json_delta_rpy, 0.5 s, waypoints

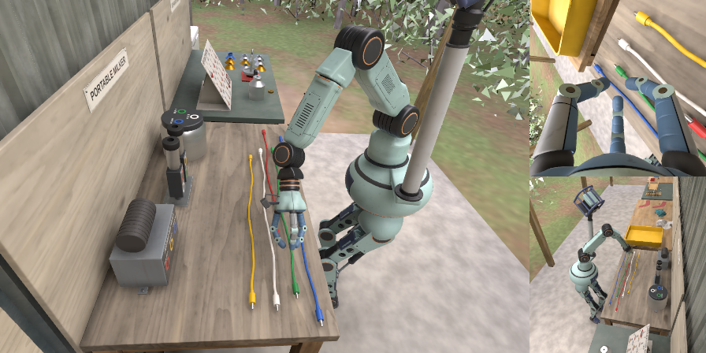R 271 501 935, -20 67 -71, 21 -68 -70, 26, tips 0 -21 147, 18 11 147, -18 11 147. Base. Camera 291 1057 1607, 10 -77 -63, -98 -20 8

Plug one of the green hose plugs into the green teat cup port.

{"arm": {"position": {"x": -32.1, "y": 42.4, "z": -72.4}, "rotation": {"roll": 0.0, "pitch": 0.0, "yaw": -0.5}, "thumb": {"thumb_x": 0.0, "thumb_y": -0.1, "thumb_z": 0.0}, "index": {"index_x": 0.3, "index_y": 0.3, "index_z": 0.1}, "middle": {"middle_x": -0.3, "middle_y": 0.3, "middle_z": 0.1}}, "base": {"forward": -0.2, "left": 0.1, "turn_left": 0.0}}
